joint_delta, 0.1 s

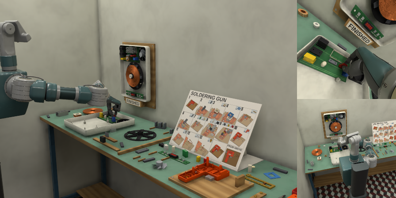R joints 79 20 -88 83 -137 73 -108, 656 23 48, 4 -1 -100, 100 -4 4, 0, tips 15 38 124, 16 53 126, 7 45 64, -10 43 56, -22 42 51. Torso joints 617. Base. Camera -414 -1692 605, 60 77 -22, 79 -62 -1

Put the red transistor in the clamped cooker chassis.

R495499496497497496501500t505529486i506471484m500500499r500500500l500500500 B500500500
